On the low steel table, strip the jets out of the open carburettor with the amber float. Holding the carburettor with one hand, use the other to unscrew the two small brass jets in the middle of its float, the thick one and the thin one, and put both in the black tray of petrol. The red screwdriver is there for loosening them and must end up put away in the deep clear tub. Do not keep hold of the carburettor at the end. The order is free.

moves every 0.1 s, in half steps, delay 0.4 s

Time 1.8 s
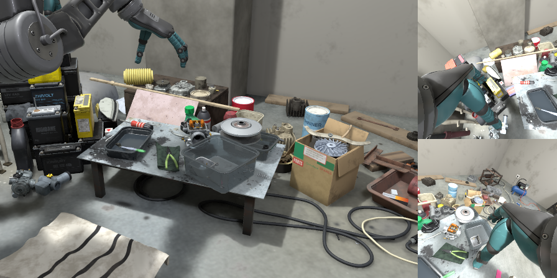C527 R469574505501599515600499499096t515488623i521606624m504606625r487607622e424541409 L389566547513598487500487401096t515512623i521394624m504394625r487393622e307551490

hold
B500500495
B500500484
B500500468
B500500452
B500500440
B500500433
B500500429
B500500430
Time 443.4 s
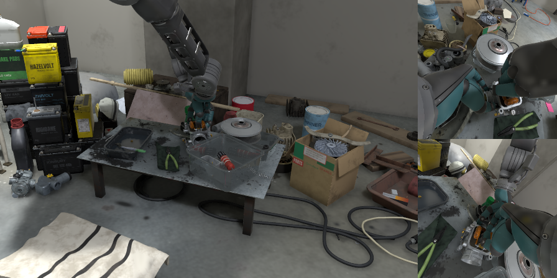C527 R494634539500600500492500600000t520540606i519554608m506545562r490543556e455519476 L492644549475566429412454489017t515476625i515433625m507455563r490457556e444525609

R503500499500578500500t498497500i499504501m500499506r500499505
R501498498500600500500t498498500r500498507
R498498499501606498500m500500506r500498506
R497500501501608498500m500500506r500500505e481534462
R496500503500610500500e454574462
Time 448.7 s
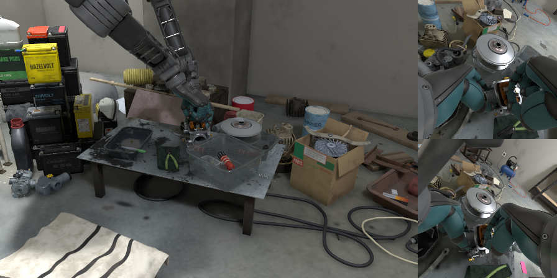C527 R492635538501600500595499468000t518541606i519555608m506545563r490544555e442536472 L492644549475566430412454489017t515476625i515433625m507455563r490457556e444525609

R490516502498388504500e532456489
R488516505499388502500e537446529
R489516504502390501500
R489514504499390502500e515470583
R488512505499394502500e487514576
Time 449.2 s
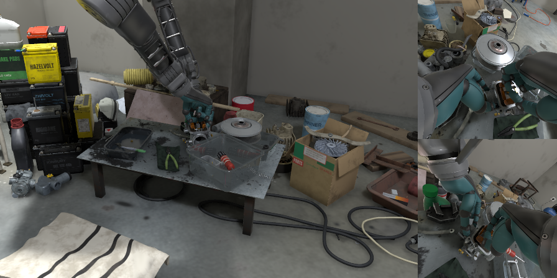C527 R493635538501600500582500557000t519540605i519555607m506545563r490544555e452524460 L492644548475566429412454489017t515476625i515433625m507455563r490457556e445525609

R488508501496424503500e477530551
R492504498496466503500t501516490i503485491e485518522
R492500498t500507496i501493496e496506504
R492500498500498500500t500499500i500500499e500500496
R494500499t500497500i500502500e500500496
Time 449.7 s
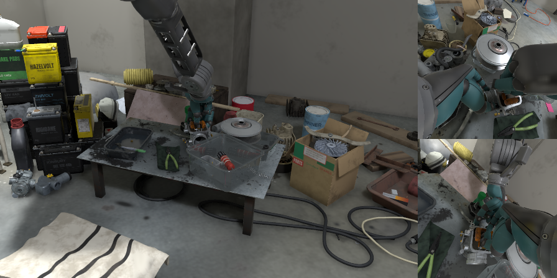C527 R494635539501600501500499600000t519540605i519554607m506545563r490544555e455519475 L492644549475566429412454489017t515476625i515433625m507455563r490457556e445525609

Rt500495501i499504500e502500496
R501500498500530500500t500496500
R503500499500572500500t499497500i499504500m500499505r500498504
R499498497500598500500t499498500m500499506r500497506
R498498499500606500500t499498500i500502500m500500506r500498507
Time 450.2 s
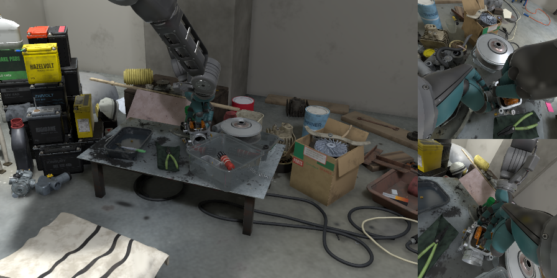C527 R493634539500600500492500600000t519539606i519555607m506545563r490544555e455519475 L492644549475566429412454489017t515476625i515433625m507455563r490457556e444525609

R497500501501608498500m500500506r500499506
R496502503501610498500m500500505r500500504e458568459
R496502500500610500500m500499504r500500503e436594471
R497502492497610501500m500500502
R497502496498608499500t500499500
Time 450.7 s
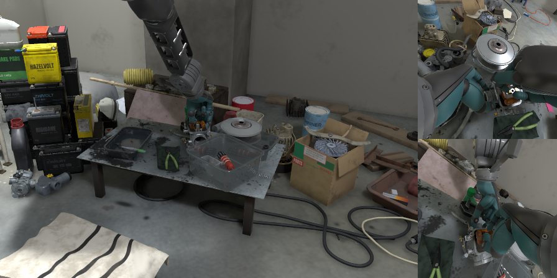C527 R493634538499600500561500579003t518534606i518560607m506544569r490541562e457517465 L492644548475566429412454489017t516476625i515433625m507455563r490457556e445525609

R501500503499608497500m500500501e458542575
R499500502499582497500
R498500504498538499500
R501502498498510499500
hold
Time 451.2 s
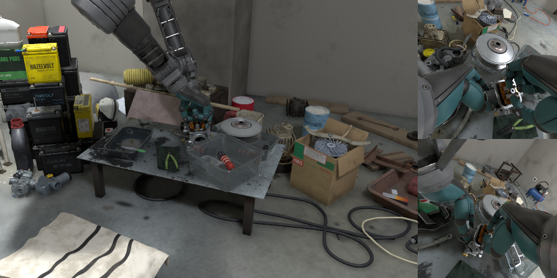C527 R492634538499600501600501492004t518533606i518561607m507544573r490541566e443535470 L492644548475566429412454489017t516476625i515433625m507455563r490457556e445525609

hold
R500500504
Rt500501500
R502502505t499505500i500496500
Rt500505500
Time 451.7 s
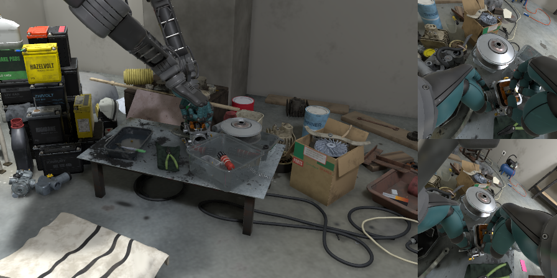C527 R492634537500600500594500465004t518533606i518561607m507543574r490541566e441536474 L492644548475566429412454489017t516476625i515433625m507455563r490457556e445525609

Ri500496500
Ri500495500
hold
Rt500501500i500500501
Rt500502500i500501500
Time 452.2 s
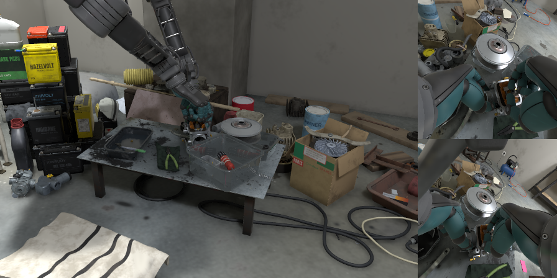C527 R492635538500600500594500465000t517537606i518557608m507543574r490541566e441536475 L492644548475566429412454489017t516476625i515433625m507455563r490457556e445525609

R497500501t500503501
Rt500504500
Rt500499500i500499500
Rt500503497i501494497m500500499r500500499
Rt501509493i502489493m500500497r500500497
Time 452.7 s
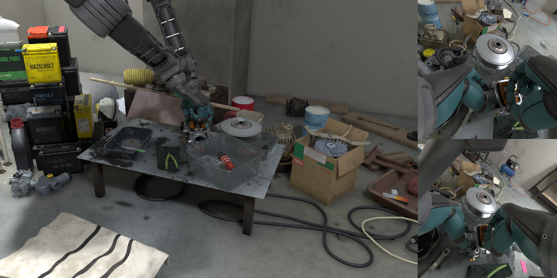C527 R492634538500600500594500465000t518539606i519556608m507543574r490541566e441536475 L492644548475566429412454489017t516476625i515433625m507455563r490457556e445525609

Rt502515490i503484489
Rt503516489i504483488m500500497r500500497
Rt503517489m500500497r500500497
Rm500500497
Rm500500497r500500497
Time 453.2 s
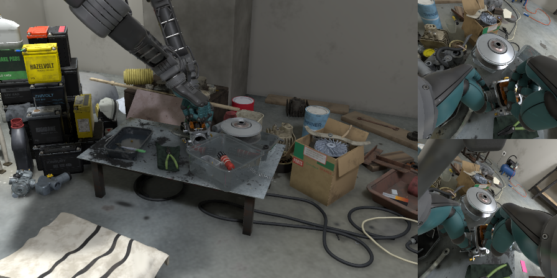C527 R492634538500600500594500465000t518541606i519555608m507543572r490541564e441536475 L492644548475566429412454489017t515476625i515433625m507455563r490457556e444525609

R496504500m500500497
R491512500m500500497r500501497
R489514499500472500500
R490514502499428502500m500500497r500501498e522484446
R492514498499400502500e534470432
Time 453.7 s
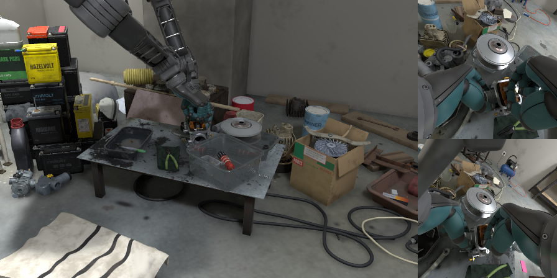C527 R492634538500600500594500465000t518541606i519555608m507544567r490541559e441536475 L492644549475566429412454489017t515476625i515433625m507455563r490457556e444525609

R495514497499390502500t502517489m500501498r500501499e536462440
R494514499499388502500e536456460
R492516503501388503500e533456483
R489516504501388503500
R489516504499390502500
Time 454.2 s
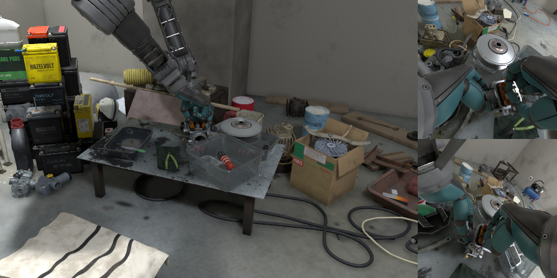C527 R493635538501600500596499527000t519541606i519555607m507544563r490542557e447530463 L492644548475566429412454489017t515476625i515433625m507455563r490457556e445525609

R491514505499392502500e522462587
R491512505499392502500e490506578
R489510499496416503500e475530555
R492506498496458503500e481524529
R493502501t500509495i502491495
